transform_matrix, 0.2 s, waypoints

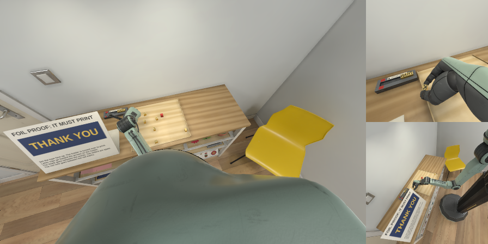R 668 168 77, 36 48 -80, 74 -67 -6, 6, tips 19 38 149, 22 73 150, 8 53 78, -14 50 70. Base. Camera 94 -24 791, 49 -18 -85, -35 -94 0
matrix: 0.565 0.743 0.359 0.668 0.573 -0.667 0.476 0.168 0.593 -0.063 -0.803 0.077; gripper: 0.006; thumb: 0.019 0.038 0.149; index: 0.022 0.073 0.150; middle: 0.008 0.053 0.078; ring: -0.014 0.050 0.070
base: 0.000 0.000 0.000

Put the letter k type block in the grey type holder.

matrix: 0.416 0.891 0.181 0.723 0.690 -0.439 0.575 0.202 0.592 -0.114 -0.798 0.079; gripper: 0.000; thumb: 0.020 0.044 0.147; index: 0.022 0.066 0.149; ring: -0.014 0.050 0.069
